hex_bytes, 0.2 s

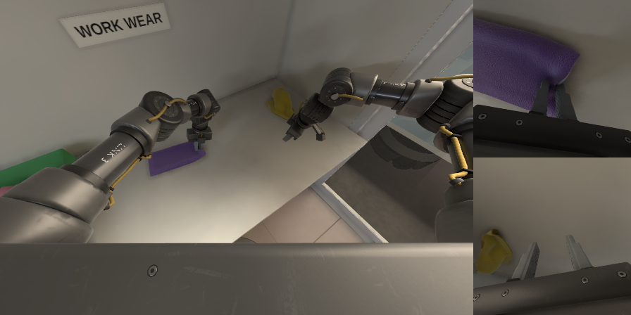R 231 520 476, -12 94 32, -59 20 -79, 46. L -198 650 500, -23 97 -10, 89 25 37, 13. Base. Head 0 56. Camera 666, 0 83 56, 100 0 0

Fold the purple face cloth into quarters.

8008008008008008009557FC7F87FC86E803800F12800800800800800
